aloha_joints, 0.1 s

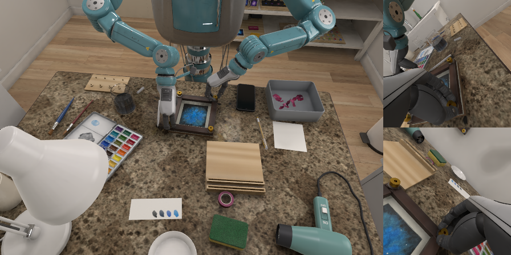R joints 77 16 -91 82 34 -67 75, 587 -35 46, 0 0 -100, 100 5 0, 8, tips 15 35 123, 24 58 125, 6 59 125. L joints 53 45 -65 110 65 -56 -12, 442 112 47, 0 1 -100, -38 92 1, 7, tips 17 -36 124, 24 -59 125, 6 -58 125. Torso joints 269. Base. Camera 1071 98 672, -60 -8 -80, -12 99 0
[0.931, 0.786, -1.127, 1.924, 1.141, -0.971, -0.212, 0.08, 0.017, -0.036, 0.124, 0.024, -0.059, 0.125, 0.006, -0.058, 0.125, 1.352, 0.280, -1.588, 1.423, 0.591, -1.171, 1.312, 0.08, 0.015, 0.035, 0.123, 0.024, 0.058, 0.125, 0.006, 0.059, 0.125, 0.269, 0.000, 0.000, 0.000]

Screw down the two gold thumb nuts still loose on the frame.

[1.040, 0.710, -1.167, 1.718, 1.526, -1.107, -0.842, 0.00, 0.016, -0.054, 0.117, 0.022, -0.050, 0.121, 0.006, -0.049, 0.121, 1.326, 0.123, -1.537, 1.281, 0.536, -1.481, 1.665, 0.00, 0.017, 0.051, 0.118, 0.022, 0.049, 0.121, 0.006, 0.052, 0.122, 0.268, 0.000, 0.000, 0.000]
